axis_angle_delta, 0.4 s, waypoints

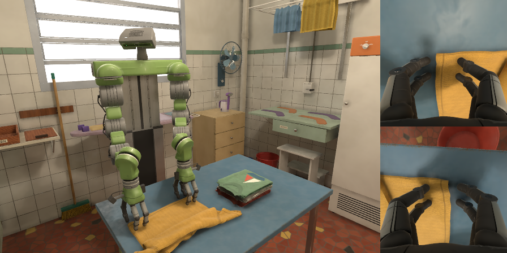R 554 -249 17, 5 1 -100, -98 -21 -5, 53, tips 18 -35 147, 18 34 147, -18 34 147, -18 -34 146. L 512 -5 16, 5 0 -100, 99 13 5, 52, tips 19 34 147, 18 -34 146, -18 -34 146, -18 34 146. Base. Camera 1343 -435 599, -84 47 -26, 49 87 -2

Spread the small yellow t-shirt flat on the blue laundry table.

right position: 0.0 0.0 -0.2; gripper: 4.3; thumb: 0.0 0.5 0.0; index: 0.0 -0.5 0.0; middle: 0.0 -0.5 0.0; ring: 0.0 0.5 0.0
left position: 0.0 0.0 -0.3; rotation: 0.56 -0.28 0.78 0.1; gripper: 4.3; thumb: 0.0 -0.5 0.0; index: 0.0 0.5 0.0; middle: 0.0 0.5 0.0; ring: 0.0 -0.5 0.0
base: 0.0 0.0 0.0
